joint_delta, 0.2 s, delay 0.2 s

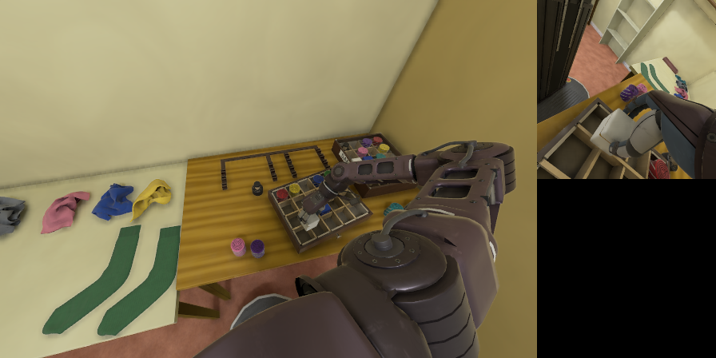R joints 43 86 -86 102 127 -44 -100, 292 -326 954, 0 1 -100, 8 100 1, 44, tips 13 10 104, 20 67 106, 6 67 105, -8 36 47, -18 35 43. Torso joints 826. Base. Camera 115 -43 1547, 54 -32 -78, -52 -85 0

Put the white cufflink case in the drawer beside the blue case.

R456542495354649414292484t501510499i500495500m500495499r500499500l501499501
